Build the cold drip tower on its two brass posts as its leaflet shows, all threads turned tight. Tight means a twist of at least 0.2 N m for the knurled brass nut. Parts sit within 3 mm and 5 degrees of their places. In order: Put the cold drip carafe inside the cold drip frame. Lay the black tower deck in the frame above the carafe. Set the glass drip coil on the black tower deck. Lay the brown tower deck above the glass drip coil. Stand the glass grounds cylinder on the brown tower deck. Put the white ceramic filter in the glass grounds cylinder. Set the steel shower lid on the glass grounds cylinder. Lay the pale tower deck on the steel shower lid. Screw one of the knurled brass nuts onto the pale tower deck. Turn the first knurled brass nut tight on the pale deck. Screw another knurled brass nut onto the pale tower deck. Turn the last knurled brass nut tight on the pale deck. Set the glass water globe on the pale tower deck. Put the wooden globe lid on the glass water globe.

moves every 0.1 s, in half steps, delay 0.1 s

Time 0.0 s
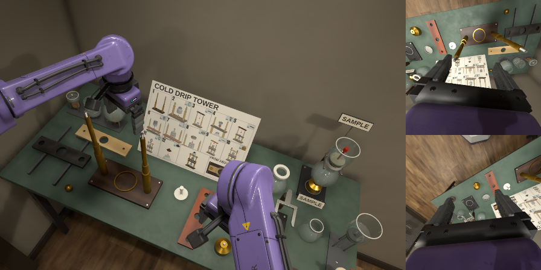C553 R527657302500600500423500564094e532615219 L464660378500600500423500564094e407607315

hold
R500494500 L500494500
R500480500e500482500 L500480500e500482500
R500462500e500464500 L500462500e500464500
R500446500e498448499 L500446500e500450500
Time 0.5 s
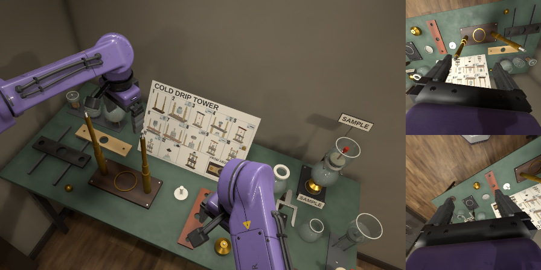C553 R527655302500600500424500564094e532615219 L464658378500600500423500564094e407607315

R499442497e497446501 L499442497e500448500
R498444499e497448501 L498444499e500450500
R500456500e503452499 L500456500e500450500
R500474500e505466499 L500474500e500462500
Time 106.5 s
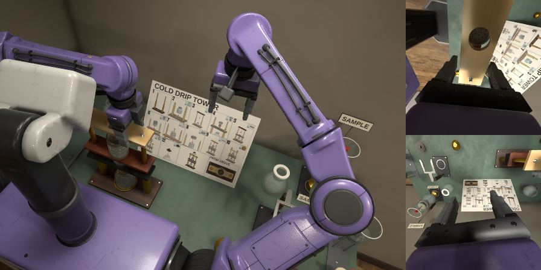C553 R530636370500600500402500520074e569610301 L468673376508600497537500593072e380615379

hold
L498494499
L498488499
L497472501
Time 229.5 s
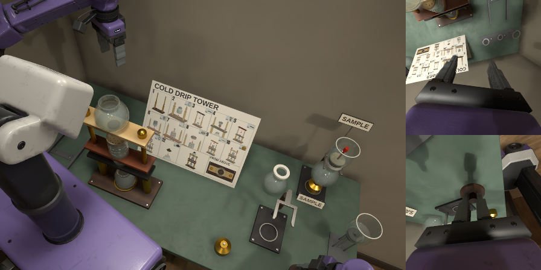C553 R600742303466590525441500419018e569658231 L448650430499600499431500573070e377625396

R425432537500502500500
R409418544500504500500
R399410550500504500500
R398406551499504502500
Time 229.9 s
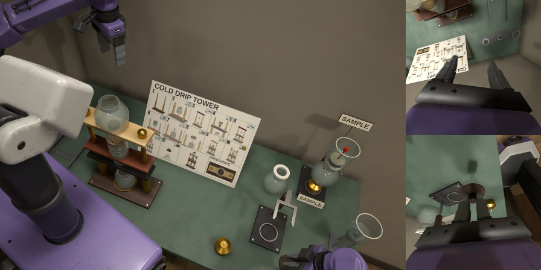C553 R588731309467591526439501421018e566658225 L448650430499600499431500573070e377625396

R395404552501504503500
R395404552501504503500
R395404552501504503500
R393404551499504502500
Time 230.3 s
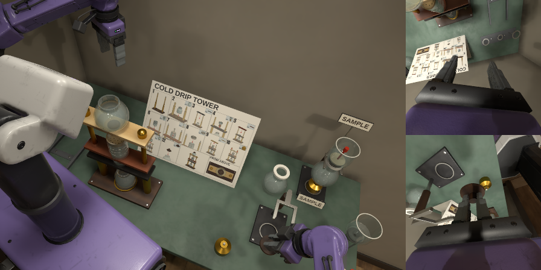C553 R570714318468591527437501423018e564658222 L448650430499600499431500573070e377625396

R393404551499504502500
R392404553500504500500
R395406552502504501500
R395404552501504503500
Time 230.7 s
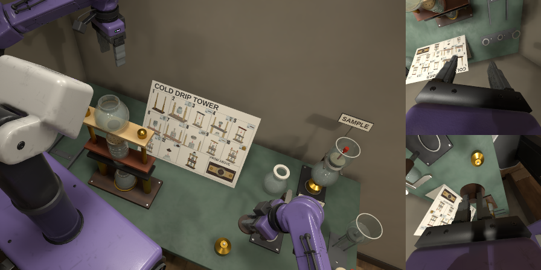C553 R550697327469591528434501424018e567654228 L448650430499600500431500573070e377625396

R395404552501504503500e532454577
R394404554501504503500e529448589
R392404553501504503500e521440598
R392404553501504503500e511428599
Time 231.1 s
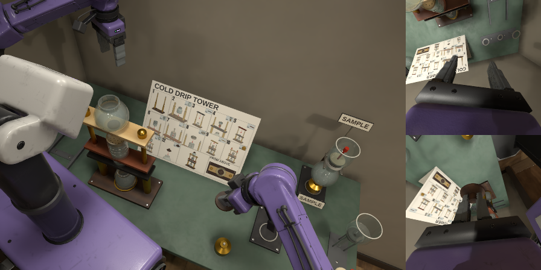C553 R532680336470591529432500426018e573646241 L448650430499600500431500573070e377624397

R392404553502504501500e499420604
R394406554502504501500e488418604
R392410557
R390416561
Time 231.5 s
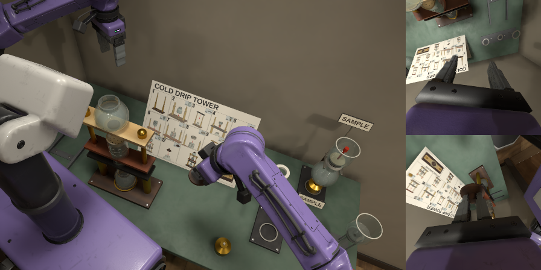C553 R512663345471591530430501428018e573632260 L448650430499600500431500573070e377624397

R386426568501496503500
R383434573501494503500e439432612
R381442576502490501500e430444615
R380446578502490501500e421452611
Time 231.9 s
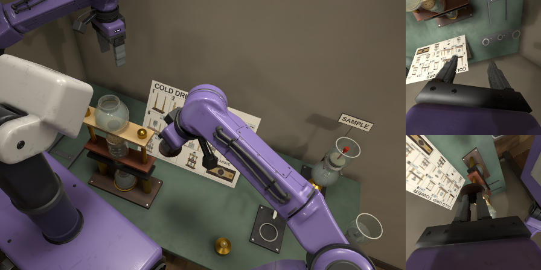C553 R492649356470591529431500427018e564617280 L448650430499600500431500573070e377624397

R380446578503488502500e410456605
R380448578503488502500e401464597
R386454575503488502500e400474587
R398462568502490501500e403484575
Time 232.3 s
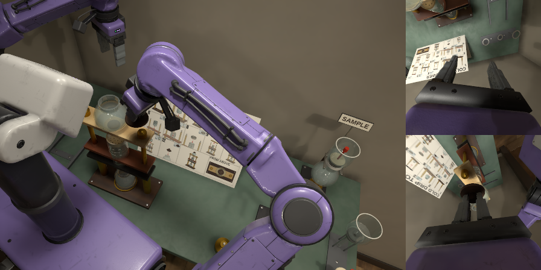C553 R471639369468591527437500423018e548609299 L448650430499600500431500573070e377624397

R420478553501492503500
R445494538
R471506522
R488510512
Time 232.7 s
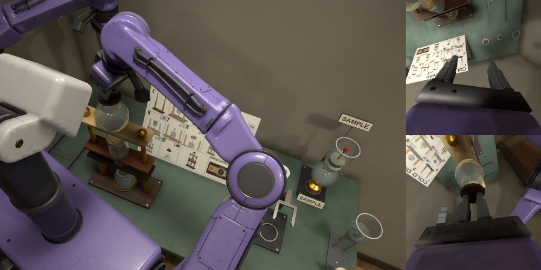C553 R455635379466591525441500419018e533607310 L448651430500600499431500573070e377624397

R497508505
hold
hold
hold
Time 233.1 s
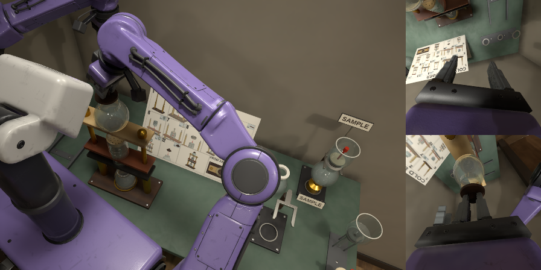C553 R453636381466591525441500419018e531607311 L448650430500600500431500573070e377624397

hold
R501500498
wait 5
R500500500
R501504503
R500508504
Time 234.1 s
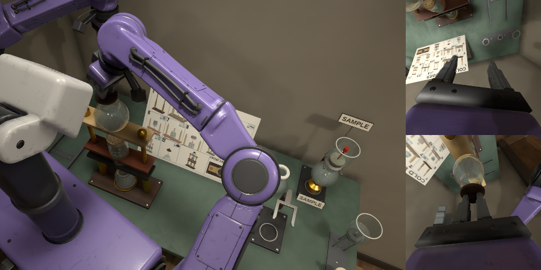C553 R453637381466591525441500419018e532607311 L448650430500600499431500573070e377624397

R501510505
R501510505
R502512504
R502512501
